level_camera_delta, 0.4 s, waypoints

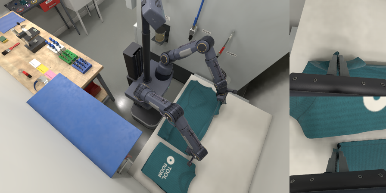R 315 1129 29, 0 100 0, -82 0 57, 5. L 633 1051 424, 46 83 -32, -57 0 -82, 4. Base. Camera 2055, -3 91 42, 100 3 0

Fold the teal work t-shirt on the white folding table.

R481496513500500500501 L447492537497500495502 B500500500
